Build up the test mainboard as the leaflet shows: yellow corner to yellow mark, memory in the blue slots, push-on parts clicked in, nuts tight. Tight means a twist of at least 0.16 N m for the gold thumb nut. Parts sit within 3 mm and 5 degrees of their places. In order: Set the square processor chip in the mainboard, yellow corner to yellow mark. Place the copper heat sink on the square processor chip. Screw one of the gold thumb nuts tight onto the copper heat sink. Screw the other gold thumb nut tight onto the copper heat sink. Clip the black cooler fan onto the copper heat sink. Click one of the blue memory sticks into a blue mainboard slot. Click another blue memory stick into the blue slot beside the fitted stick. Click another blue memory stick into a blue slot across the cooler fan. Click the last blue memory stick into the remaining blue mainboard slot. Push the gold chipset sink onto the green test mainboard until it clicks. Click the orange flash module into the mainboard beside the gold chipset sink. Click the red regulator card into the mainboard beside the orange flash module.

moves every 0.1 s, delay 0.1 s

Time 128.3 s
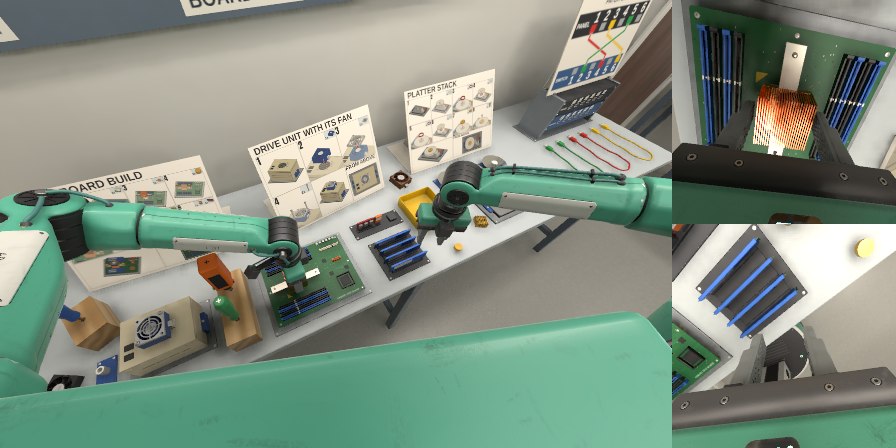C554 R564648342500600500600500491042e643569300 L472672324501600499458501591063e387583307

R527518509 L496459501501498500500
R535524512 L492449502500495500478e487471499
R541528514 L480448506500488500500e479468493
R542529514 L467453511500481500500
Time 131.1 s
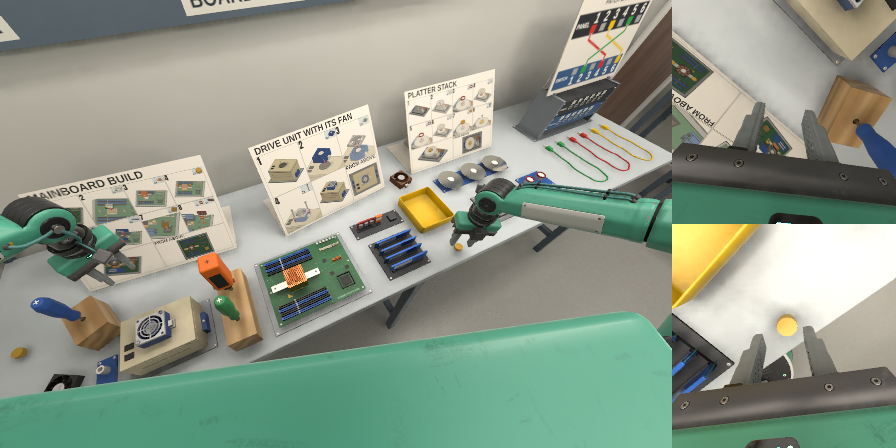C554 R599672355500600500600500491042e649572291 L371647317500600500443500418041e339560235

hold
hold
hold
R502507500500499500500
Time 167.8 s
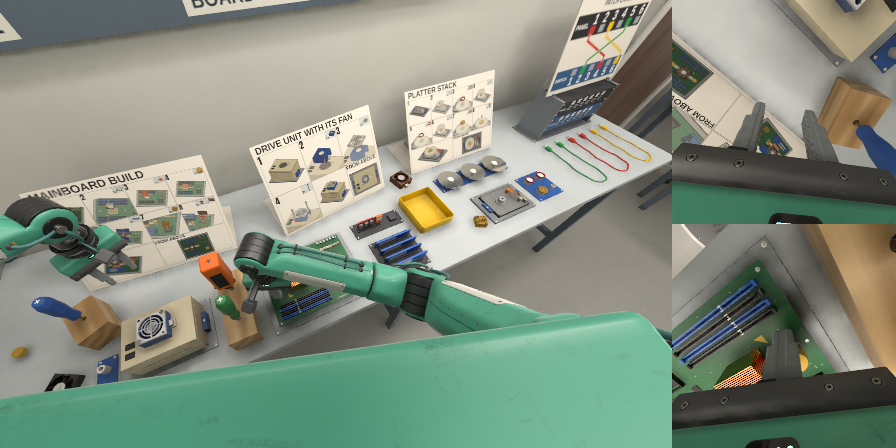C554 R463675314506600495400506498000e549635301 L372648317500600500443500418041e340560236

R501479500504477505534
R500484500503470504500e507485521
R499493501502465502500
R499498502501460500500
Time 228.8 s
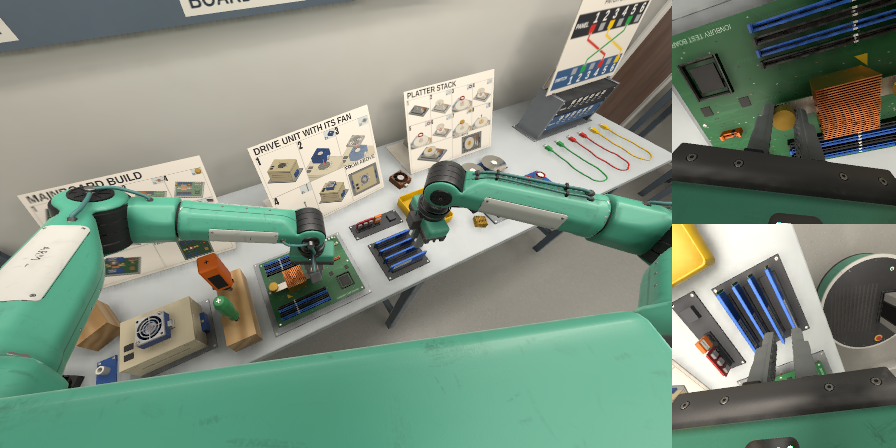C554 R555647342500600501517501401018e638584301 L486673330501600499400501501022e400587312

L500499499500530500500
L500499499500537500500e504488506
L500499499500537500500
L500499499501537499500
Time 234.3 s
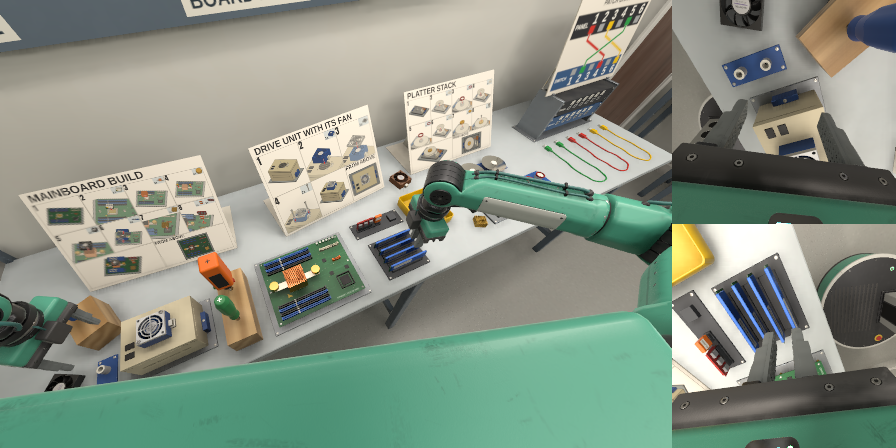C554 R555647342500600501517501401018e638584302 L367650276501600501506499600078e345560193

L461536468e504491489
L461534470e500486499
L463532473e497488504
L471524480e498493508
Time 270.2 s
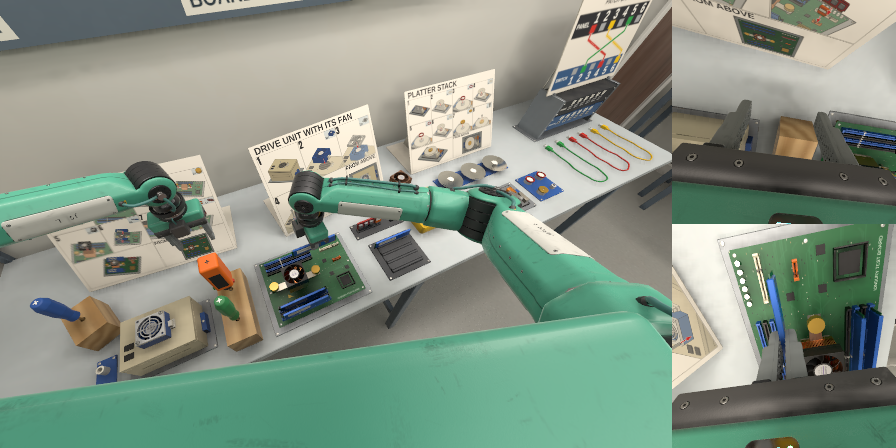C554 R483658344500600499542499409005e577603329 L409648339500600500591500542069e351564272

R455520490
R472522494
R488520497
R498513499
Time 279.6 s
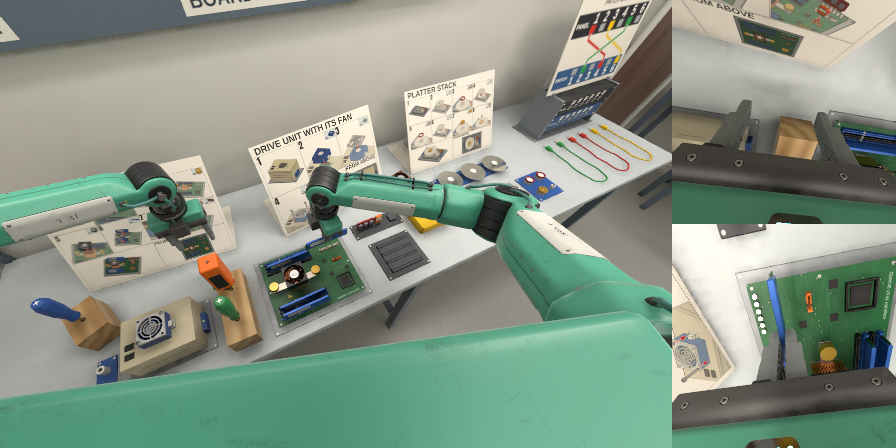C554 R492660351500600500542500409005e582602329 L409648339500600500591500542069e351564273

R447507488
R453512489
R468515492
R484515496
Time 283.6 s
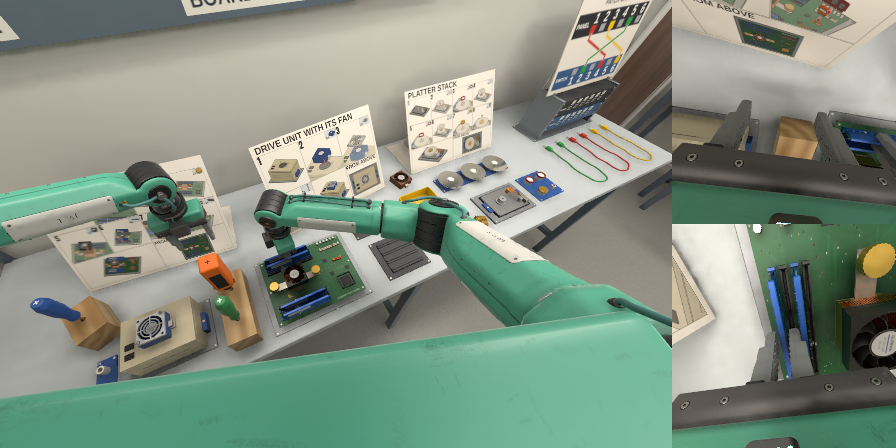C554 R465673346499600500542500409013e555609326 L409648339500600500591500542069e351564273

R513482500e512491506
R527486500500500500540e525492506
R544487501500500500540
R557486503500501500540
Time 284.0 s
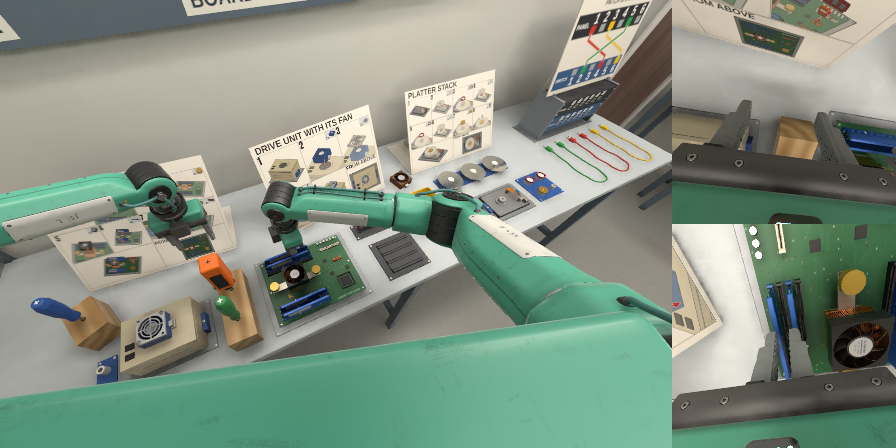C554 R472665346499600500542500409023e561606328 L410648340500600500591500542069e352564273

R563486505500502500520
R564488506499504500500
R565492508499505499500
R565495509500506499500
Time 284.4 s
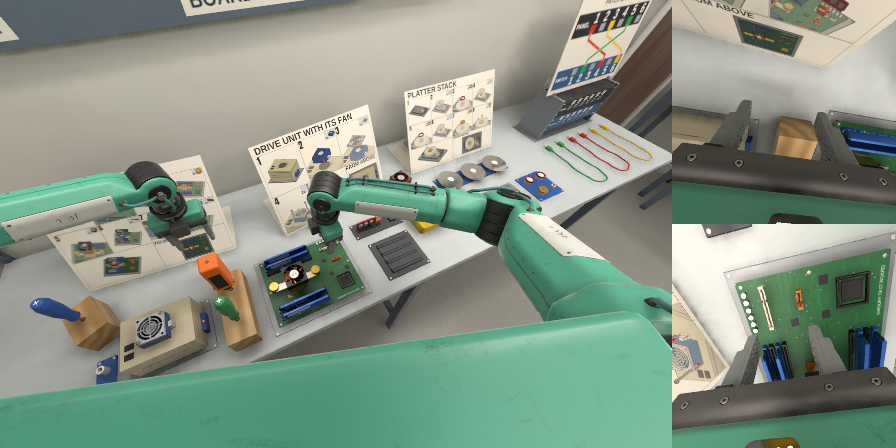C554 R499660349499600500538500408054e586603327 L409648339500600500591500542069e351564273

R565496511500507500500
R565498512499507500500e550486481
R565500513500507500500e547484480
R564502514500507500500
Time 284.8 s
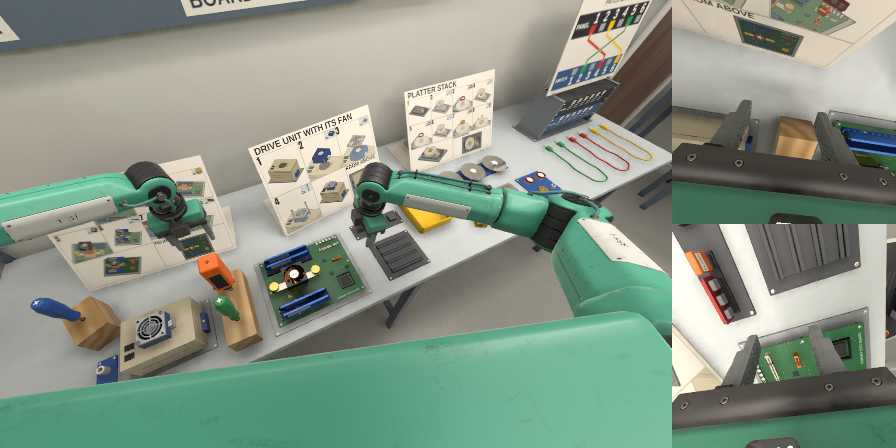C554 R527659354499600500529500404054e609598319 L409648340500600500591500542069e351564273

R564503514500506500500
R563503516500506499500
R563505516500507499500
R563506516500507500500
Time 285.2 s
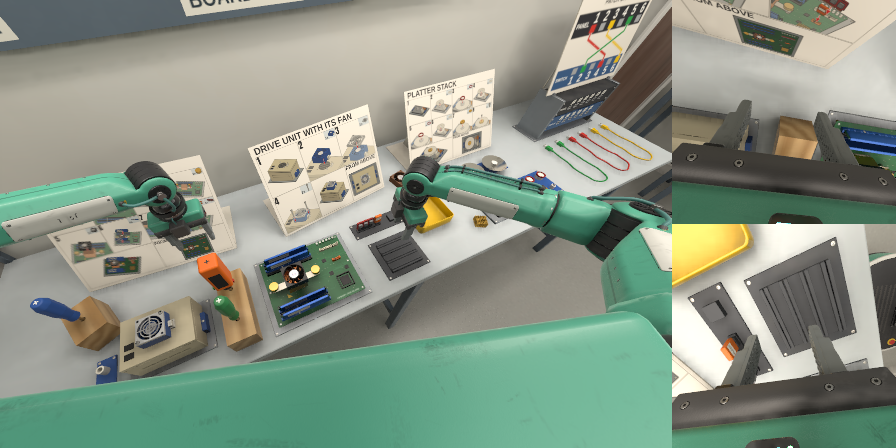C554 R558661362500600500518500402054e631591307 L409648340500600500591500542069e351564273

R563506517500507500500
R562507517500507499500
R562509517500507499500e514489487
R562509517500506500500
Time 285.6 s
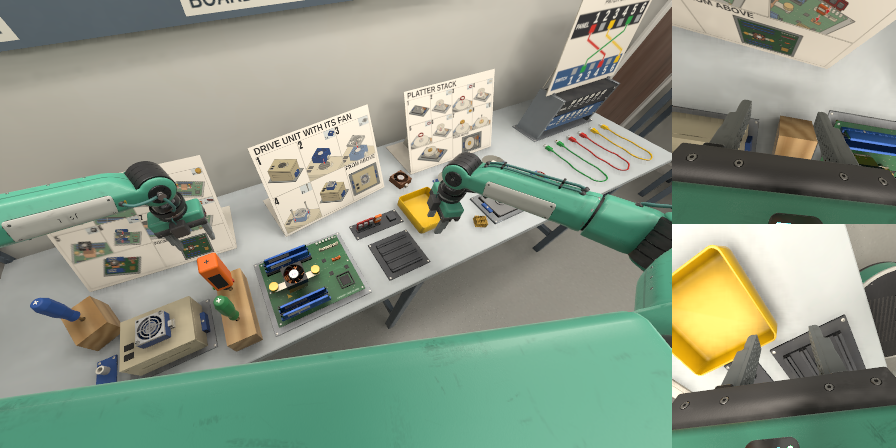C554 R585664369500600500507500400054e639586298 L409648340500600500591500542069e351564273

R562509518500506500500
R561511517500507500500
R559512517501507499500
R556513515501506499500
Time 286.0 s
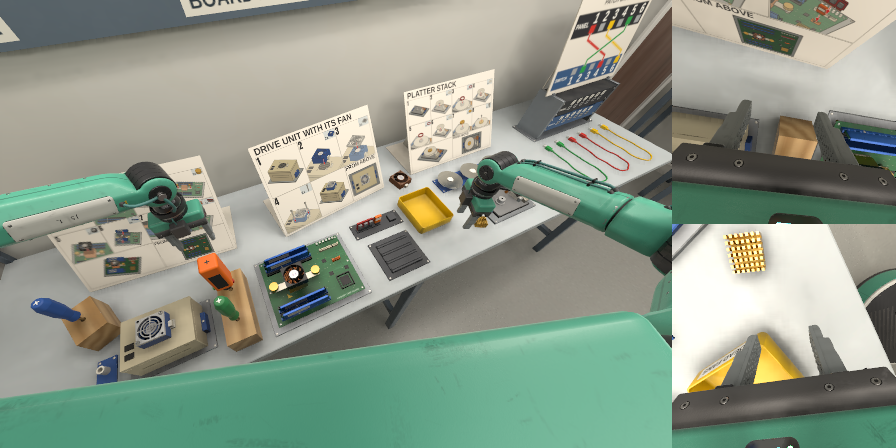C554 R608668376499600500499500400054e642585295 L409648340500600500591500542069e351564273

R543511511500505500500
R529507507500503499500
R514503504
hold
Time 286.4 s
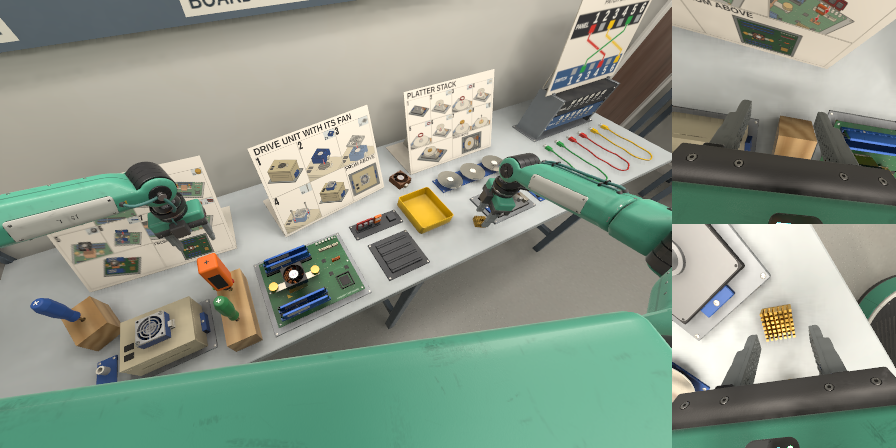C554 R625673381500600500493500400054e641586295 L409648340500600500591500542069e351564273

hold
hold
R499499499500501500500
hold
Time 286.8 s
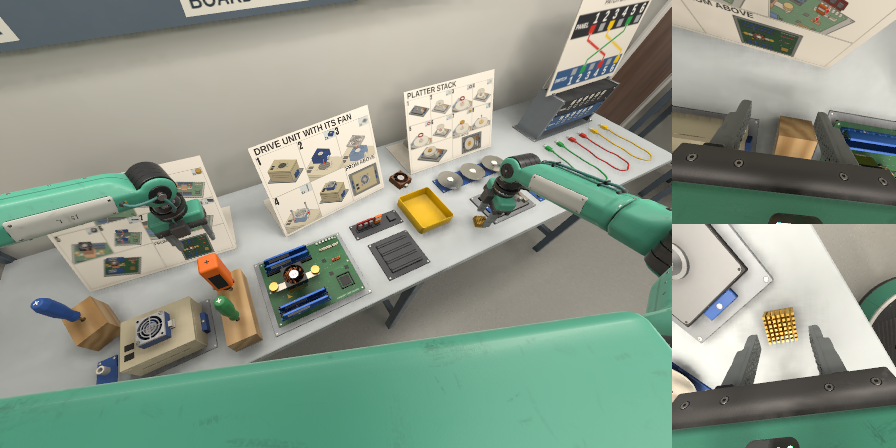C554 R626673381500600500493500400054e641586296 L409648340500600500591500542069e351564273

R500503500
R502509501
R502514501
R502516500
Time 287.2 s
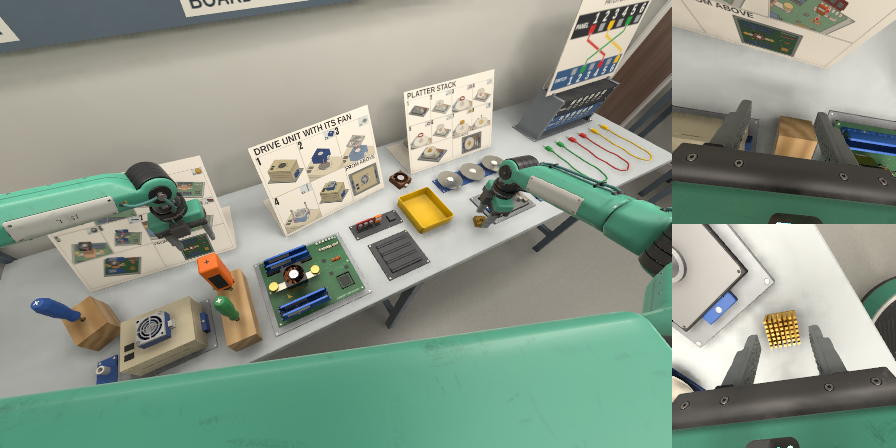C554 R626677382500600500492500400054e640588297 L409648340500600500591500542069e351564273

R500512499e494504506
hold
R500499499
hold
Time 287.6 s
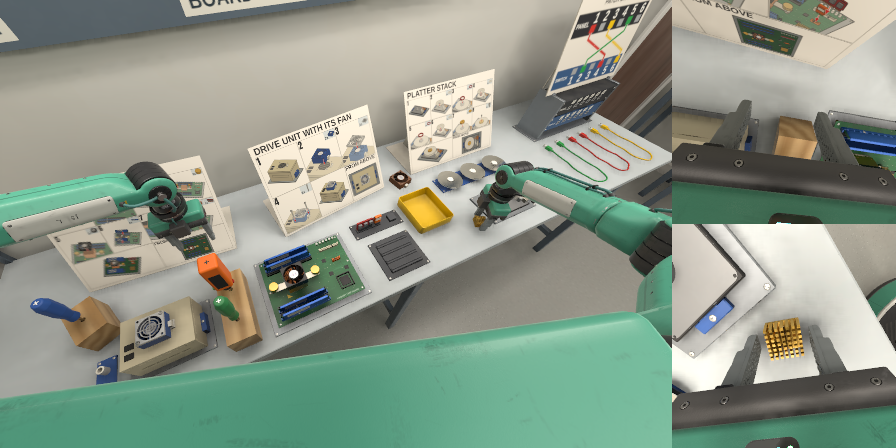C554 R626680382500600500492500400054e639589298 L409648340500600500591500542069e351564273

R500499499500500500460
R500499499500500500460
R499499499500500500460
hold
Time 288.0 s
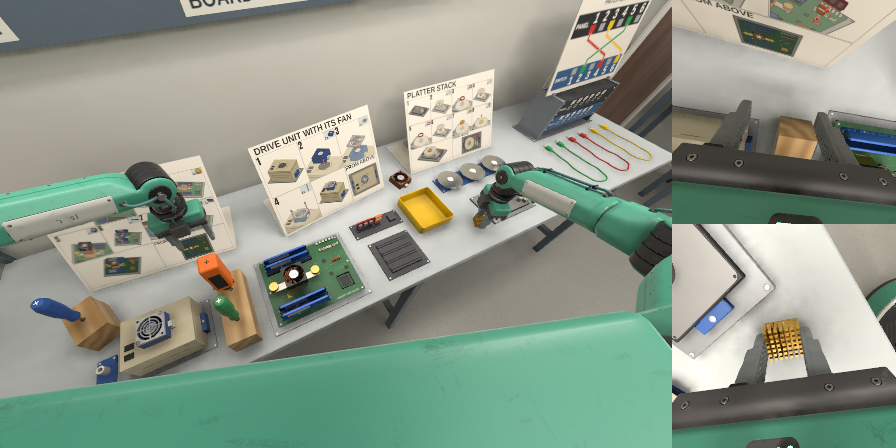C554 R626680382500600500492500400035e639589298 L409648340500600500591500542069e351564273

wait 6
R499499499
hold
hold
R496488497501496500500
R491477495501491500500
R476472487500484500500
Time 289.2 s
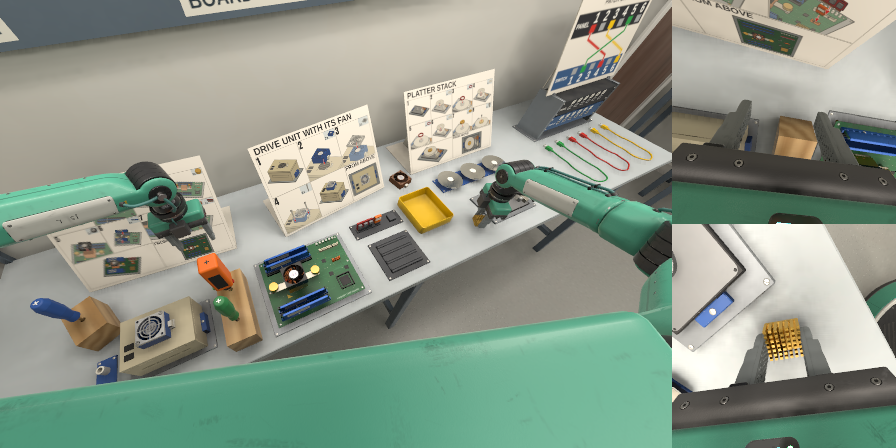C554 R625677381500600500496500400035e639588297 L409648339500600500591500542069e351564272

R458474479500477500500
R446480474500473500500
R443486473500472501500
R441492471499471501500
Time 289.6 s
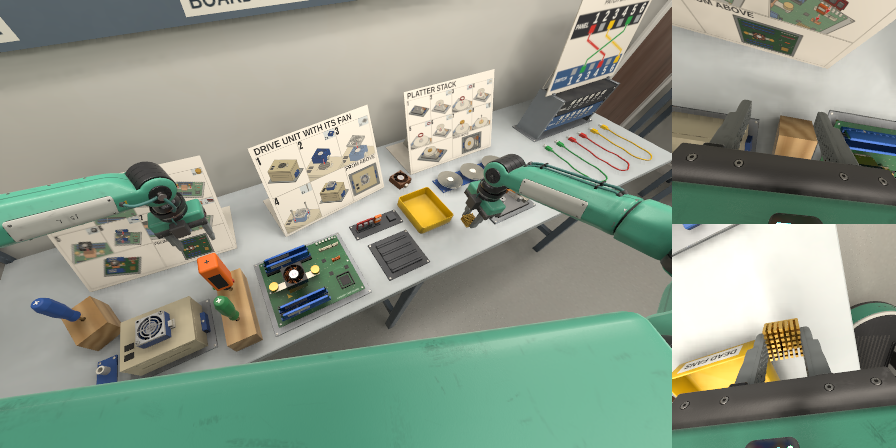C554 R607668373500600501530501405035e644584293 L409648340500600500591500542069e351564273

R440495471499471500500e494503508
R440496471500472500500e491504512
R440496472500472501500
R441496471500471501500
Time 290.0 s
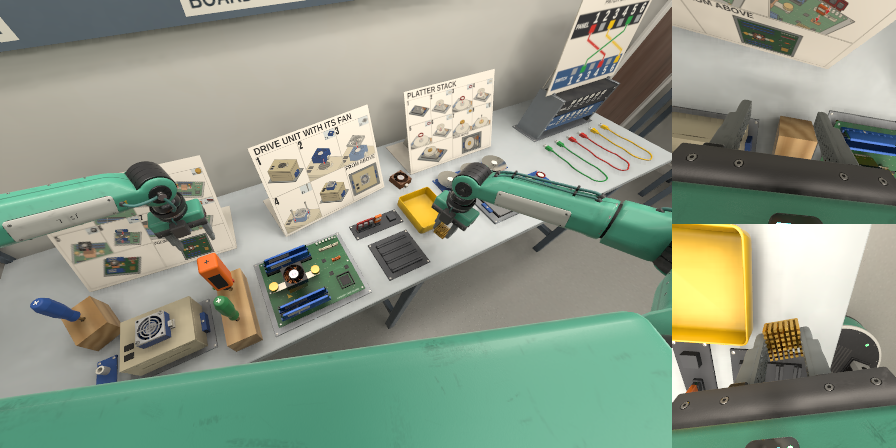C554 R581666361500600500567500426035e642584295 L409648340500600500591500542069e351564273

R441497471500471500500
R441498472500472500500
R441498472500472500500
R441499471500471500500
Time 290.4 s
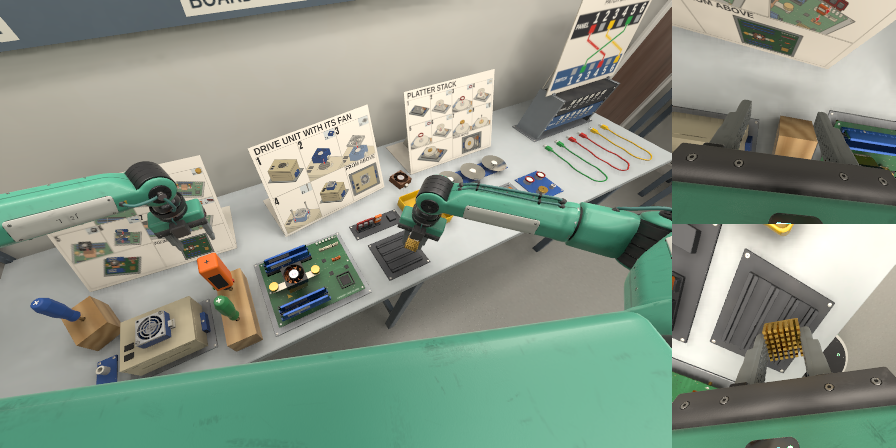C554 R555665349500600500592500462035e635589302 L409648340500600500591500542069e351564273

R441500471500471501500e466513526
R441501471500472501500
R442502472500472500500
R444506472500472500500
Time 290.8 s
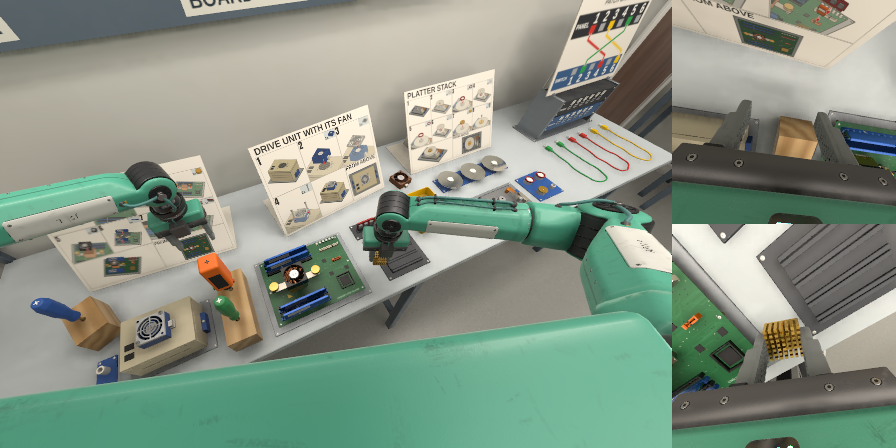C554 R530666337499600500600501504035e621596313 L409648340500600500591500542069e351564273

R448508474500474501500
R461512481501480501500
R477514488501486500500
R491509494500493500500
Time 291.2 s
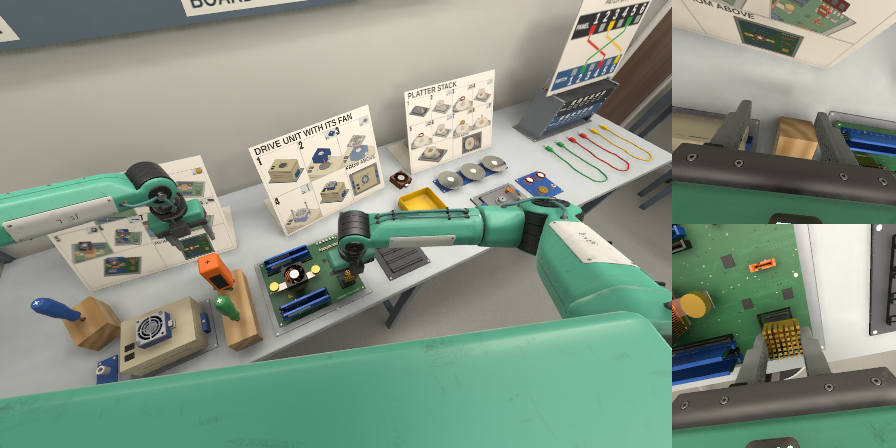C554 R509672327500600500592500540035e601603321 L409648340500600500591500542069e351564273

hold
hold
hold
hold
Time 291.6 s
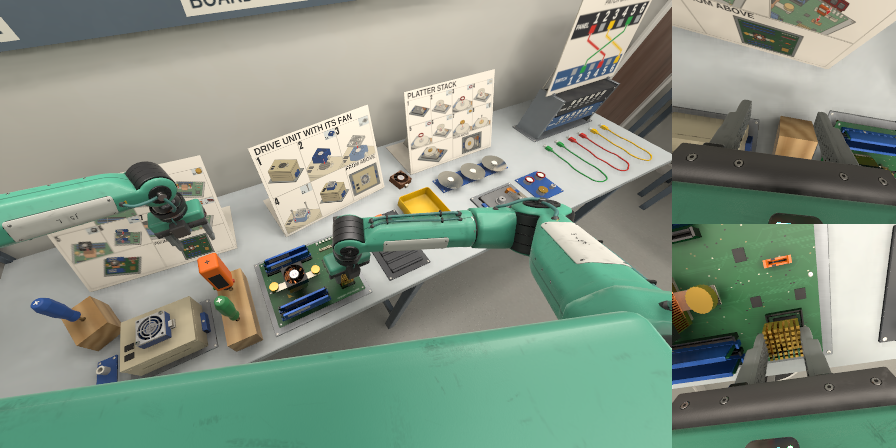C554 R509672327500600500591500541035e600603322 L409648340500600500591500542069e351564273

hold
hold
R502500500
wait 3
R501504500
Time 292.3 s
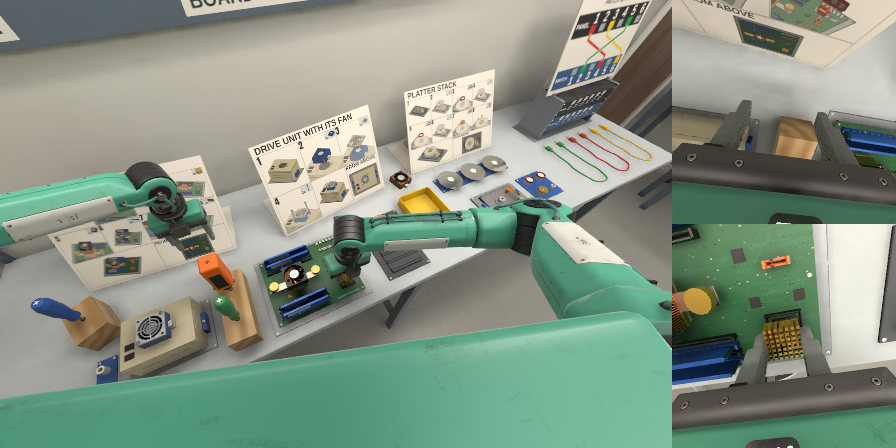C554 R509673327500600500591500541035e600603321 L409648340500600500591500542069e351564273

R502509500501499499500
R502511500
R501511499
R501510499
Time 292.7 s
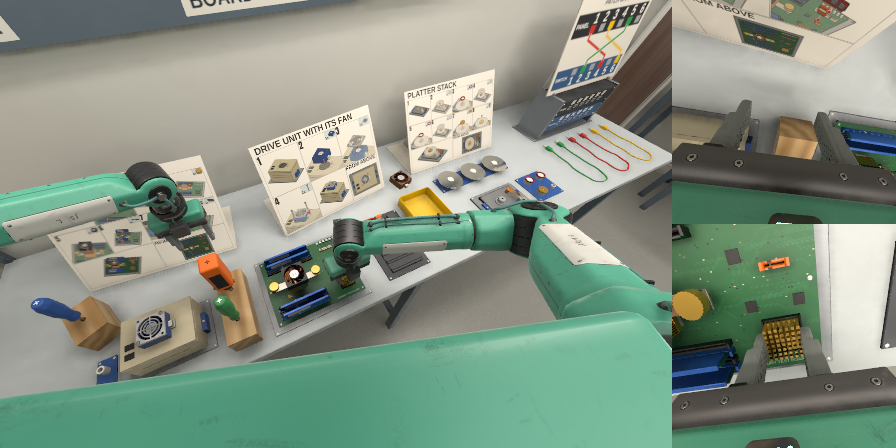C554 R509676328501600501591499542035e599605321 L409648340500600500591500542069e351564273

R501513499
R501514499
hold
hold
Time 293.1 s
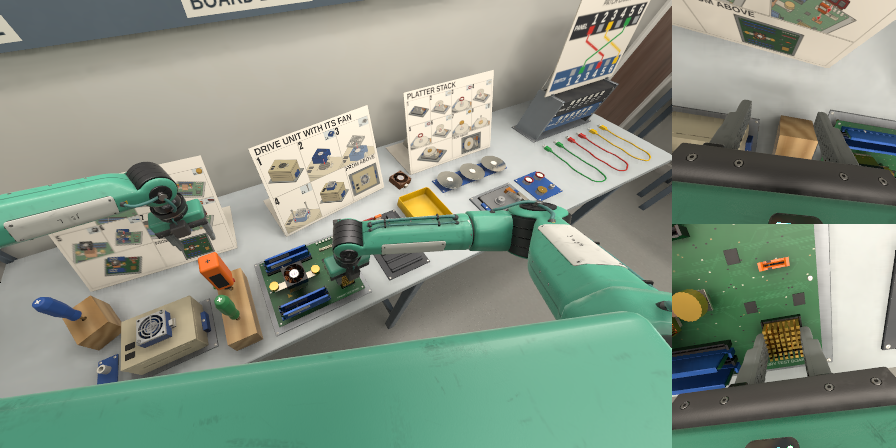C554 R509677329501600501591499542035e599605322 L409648340500600500591500542069e351564274

R501509499
R501505499
R501501499
R501498499
R501497499
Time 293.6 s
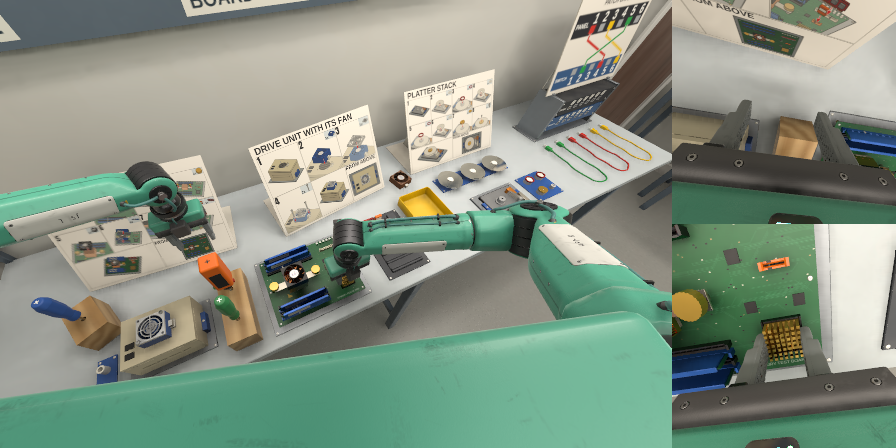C554 R509676328501600501591499542035e599605321 L409648340500600500591500542069e351564273

hold
hold
hold
R500498499
R500499499500500500510
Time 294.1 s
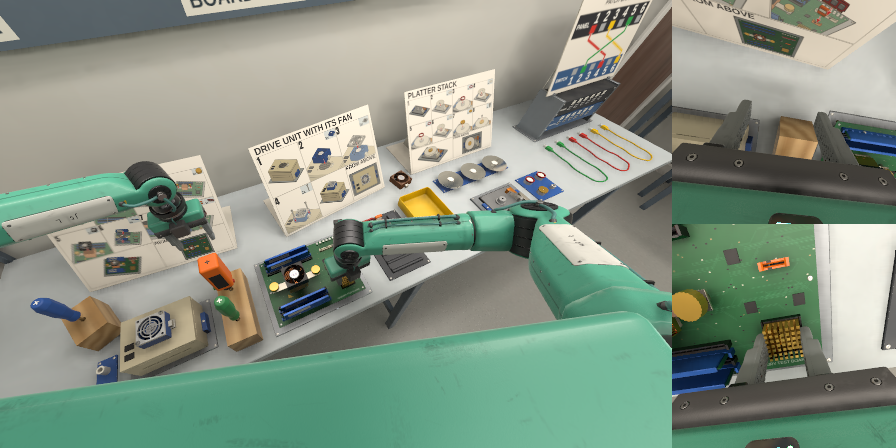C554 R509676327501600501591499542035e600605321 L409648340500600500591500542069e351564273

R500499499500500500509
hold
R501500499
hold
hold
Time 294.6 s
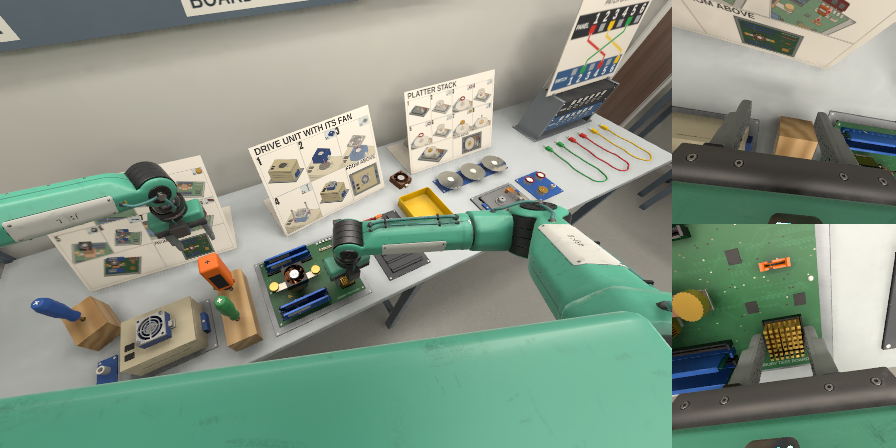C554 R509676328501600501591499542044e599605321 L409648340500600500591500542069e351564273

hold
R501489499500502500500
R502478501500505500478
R506471510500515501500
R512470521500527501500
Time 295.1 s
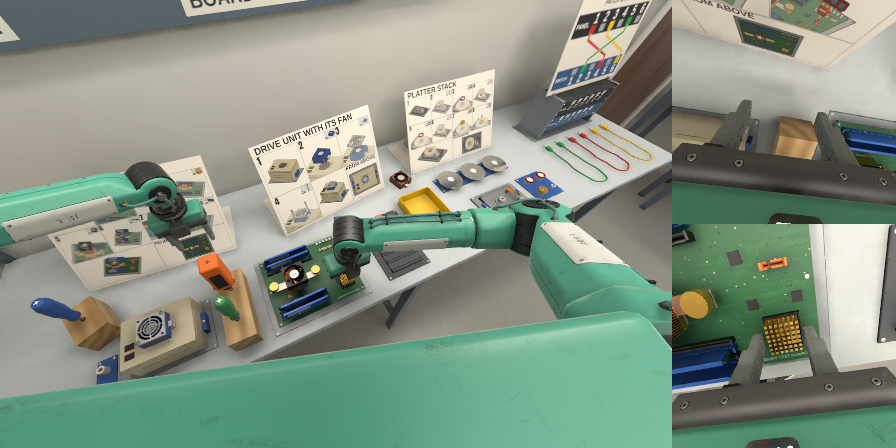C554 R509672328501600501592499539038e600603322 L409648340500600500591500542069e351564273

R519476534500535500500
R524485543500538500500
R526494548500539501500
R527499550500539501500
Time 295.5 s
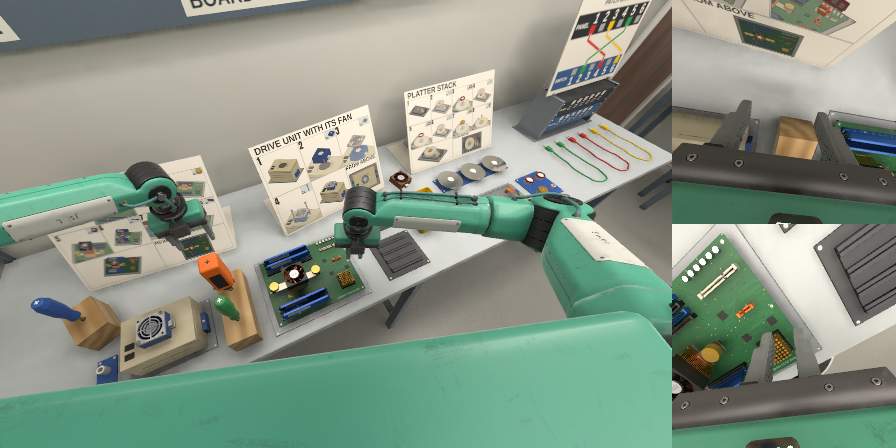C554 R516662342500600501600500492022e606600321 L409648340500600500591500542069e351564273

R526503549500539500500
R526505549500539500500
R525506547500538500500
R524506544500535500500
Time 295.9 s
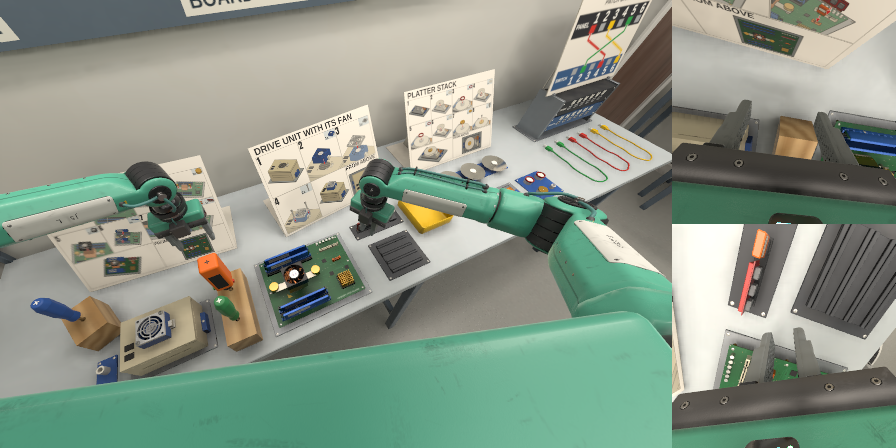C554 R528663363500600500578500437022e608600319 L409648340500600500591500542069e351564273

R518505534501528500500e493499505
R512503523501519500500
R506501511501510500500
R503500503
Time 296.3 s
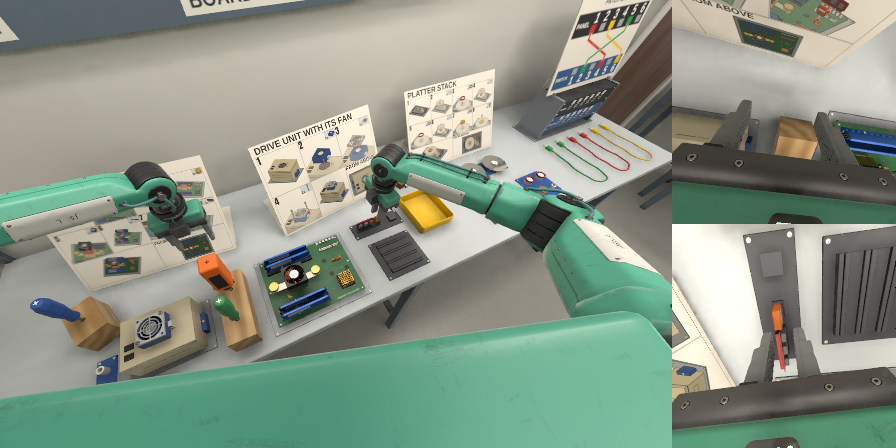C554 R536665379500600500545500411022e607599320 L409648339500600500591500542069e351564272

hold
hold
R500499499
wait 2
R499499499
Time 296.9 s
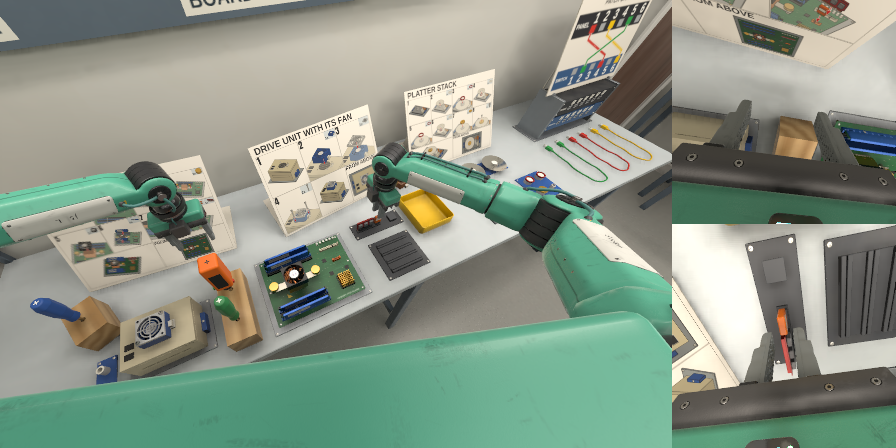C554 R536665380500600500542500409022e607600320 L409648339500600500591500542069e351564272

hold
hold
R501499499
hold
R502504500
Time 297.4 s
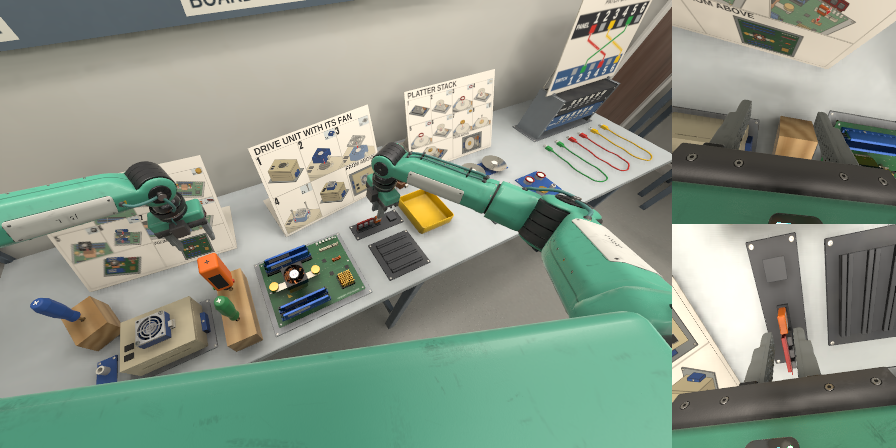C554 R536665380500600500542500409022e606600320 L409648339500600500591500542069e351564272

R504513501499500499500
R505520501498500499500
R503521500
R501516499
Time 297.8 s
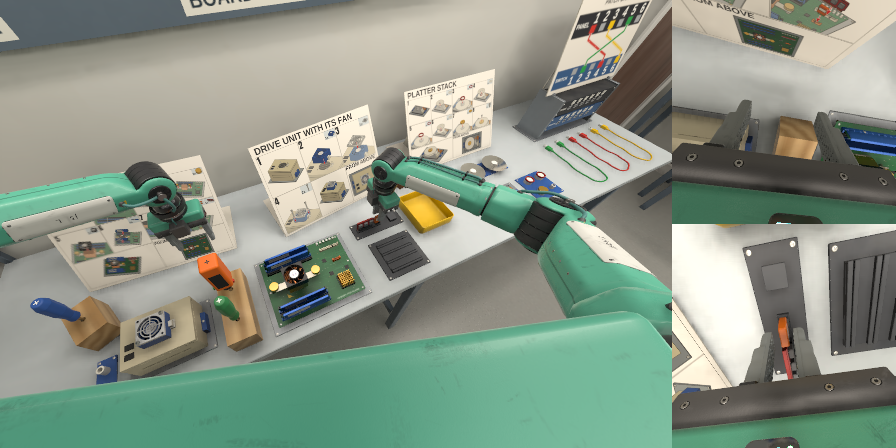C554 R537672381501600498542498409022e605601320 L409648339500600500591500542069e351564272

R500507499
hold
hold
R501499499500500500478
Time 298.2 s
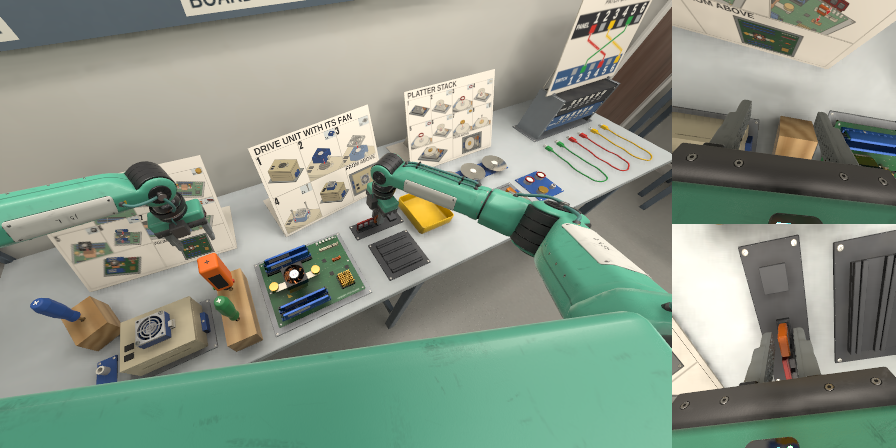C554 R537675381501600498542498409022e604603320 L409648339500600500591500542069e351564272

hold
hold
hold
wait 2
R501490499
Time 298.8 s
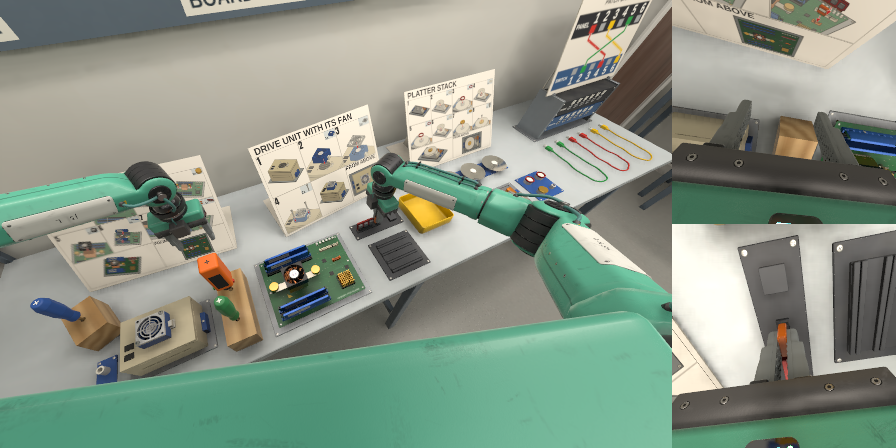C554 R537675381501600498542498409008e604603320 L409648339500600500591500542069e351564273

R500479499
R498466497
R494459492
R487462484
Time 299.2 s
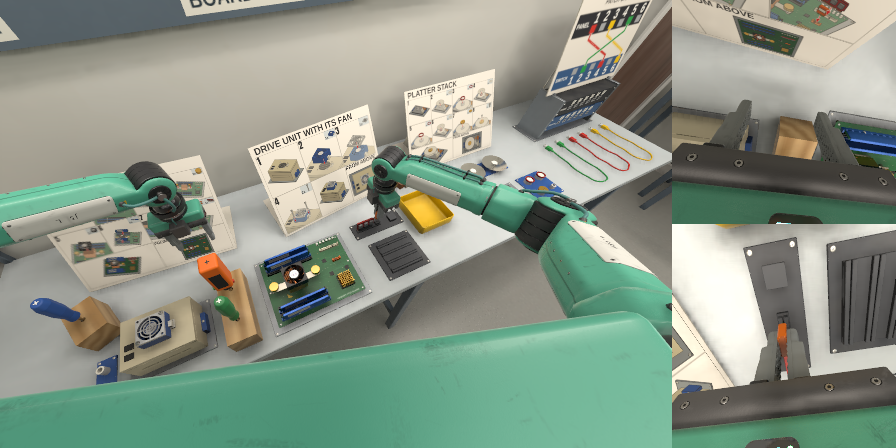C554 R537667380501600499542498409008e606600320 L409648339500600500591500542069e351564272

R479472476
R471491468500500500500
R465507462
R461516458e481515501
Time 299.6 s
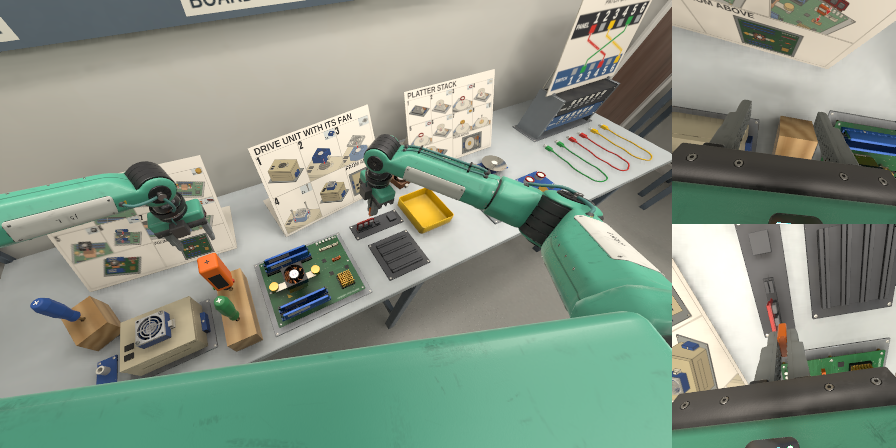C554 R528655371501600499542499409008e605599322 L409648339500600500591500542069e351564273

R461517458
R462518459501500500500
R466517462
R474512471500501501500
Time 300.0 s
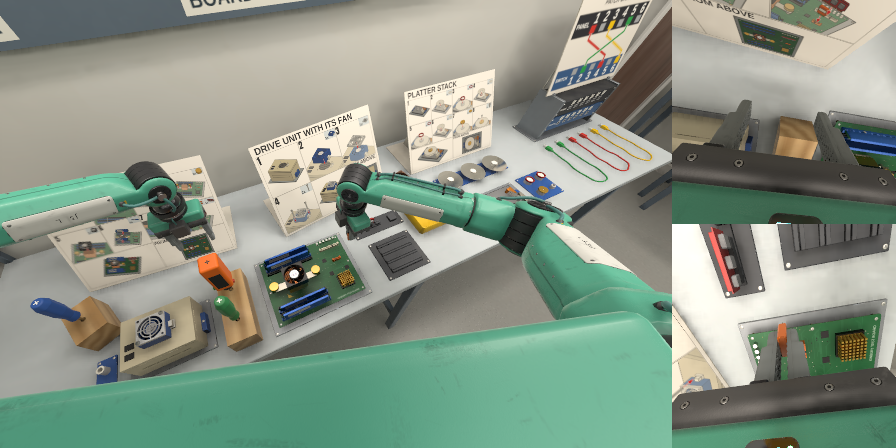C554 R511663353501600499542499409008e597606321 L409648339500600500591500542069e351564273

R483508480
R492504490
R498501496
hold
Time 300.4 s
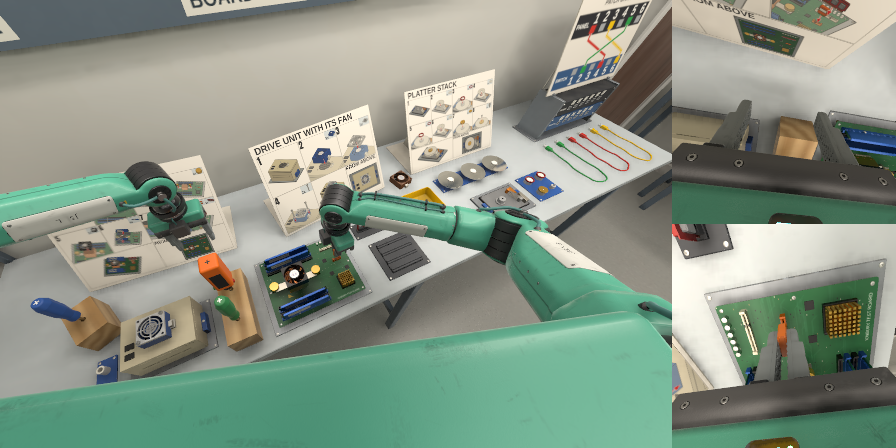C554 R503668345501600499542499409008e591611320 L409648340500600500591500542069e351564273

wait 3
R502499500
hold
R502499499
hold
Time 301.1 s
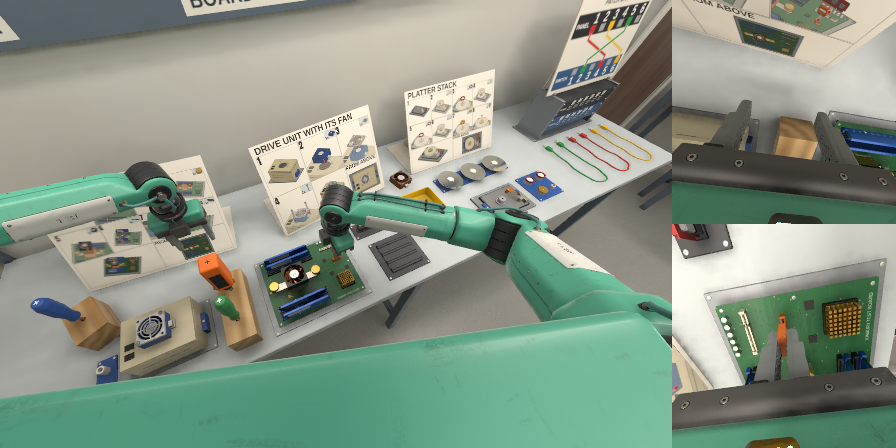C554 R503668345500600499542499409008e591611320 L409648340500600500591500542069e351564273

hold
hold
R500505499
R500510499
R500511499
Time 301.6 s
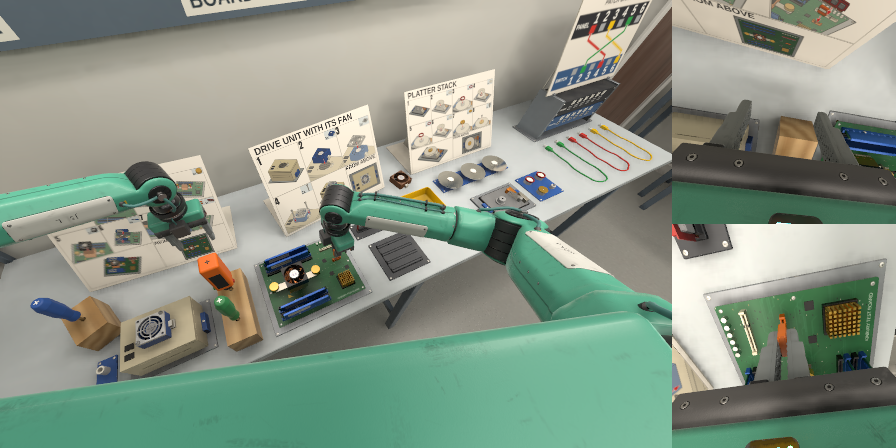C554 R503669344501600499542499409008e591612320 L409648340500600500591500542069e351564273

R500510499
R502510500
R502510499
R502509499
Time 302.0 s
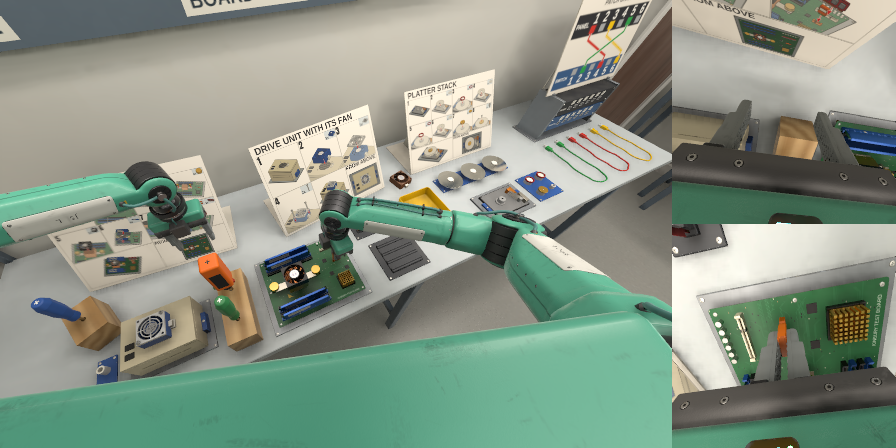C554 R502673345500600499542499409008e591613319 L409648340500600500591500542069e351564273

hold
hold
R502503499
R502499499
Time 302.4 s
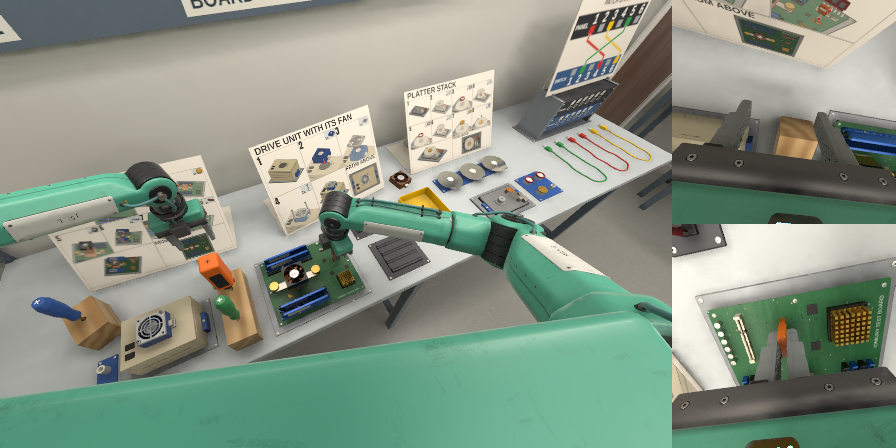C554 R502673345500600499542499409008e590613320 L409648340500600500591500542069e351564273

hold
R502498499
hold
hold
R501499499
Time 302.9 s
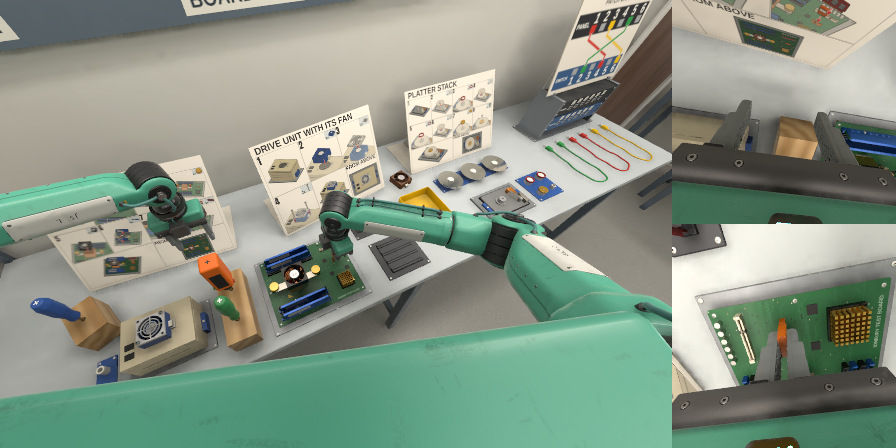C554 R502673344500600499542499409008e591613319 L409648340500600500591500542069e351564273

R501499499500500500510
hold
hold
hold
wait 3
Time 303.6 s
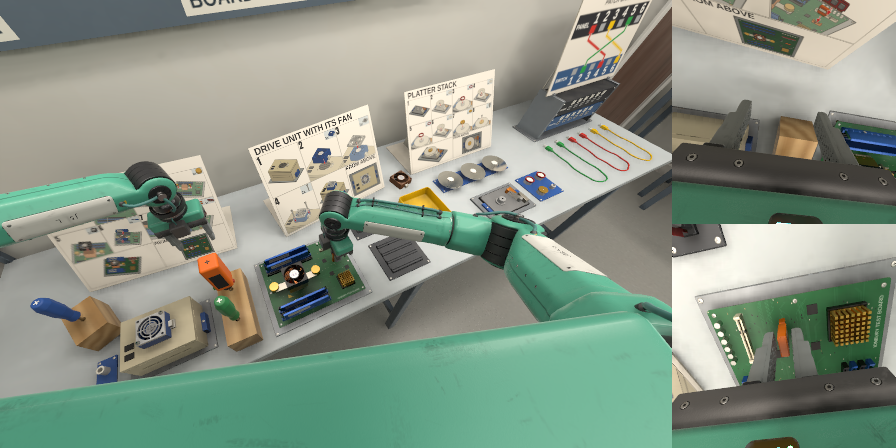C554 R502673344500600499542499409018e591613319 L409648340500600500591500542069e351564273

hold
R501487499
R503475501500500500508
R509471509
R517475520
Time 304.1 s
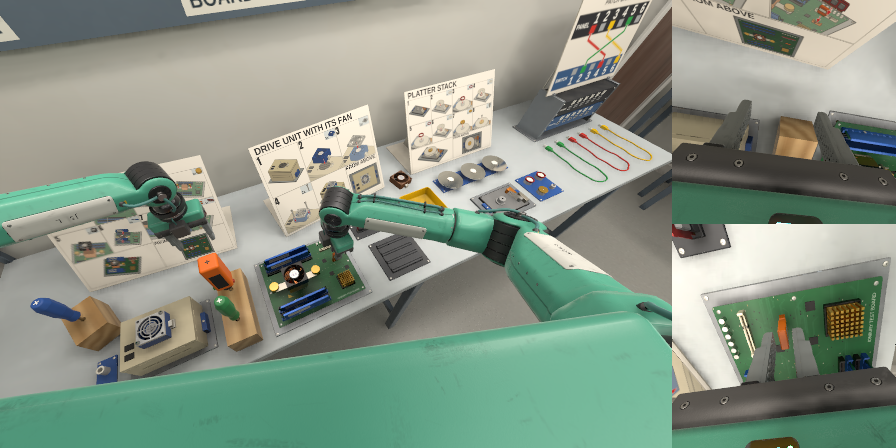C554 R503666345500600499542499409026e592610321 L409648340500600500591500542069e351564273

R528485534
R537496545
R540505549
R537508546
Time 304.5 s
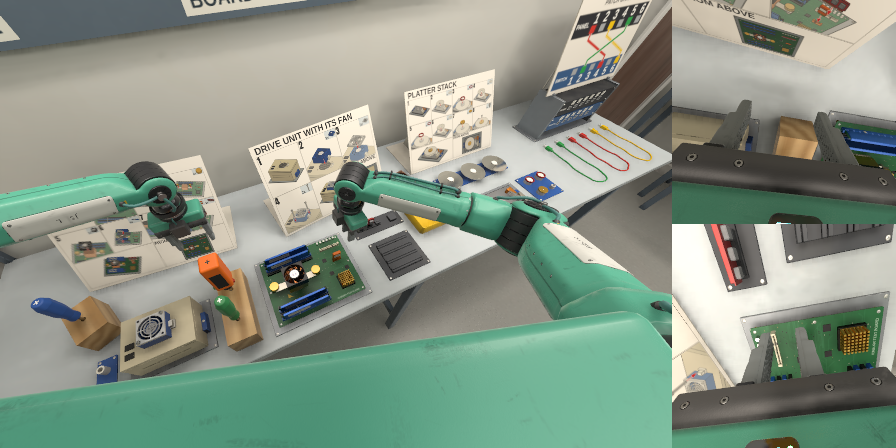C554 R516662361500600499542499409026e599604322 L409648340500600500591500542069e351564273

R529507535
R520505523
R510503511
hold
